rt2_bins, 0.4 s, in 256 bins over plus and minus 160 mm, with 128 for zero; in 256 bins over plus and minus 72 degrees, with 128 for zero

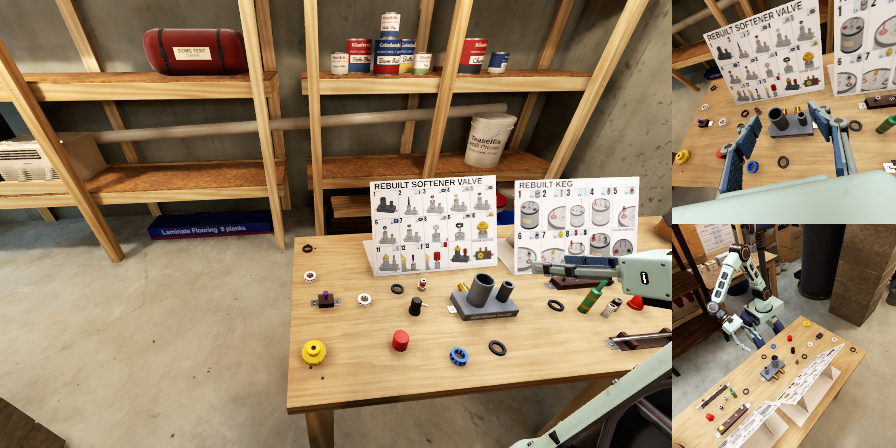R 380 -362 243, 79 19 -59, 19 -98 -6, 83. Base. Camera 9 128 616, 83 -7 -56, -8 -100 0

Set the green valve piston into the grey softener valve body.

0 146 59 109 128 149 108 138 128 128 128
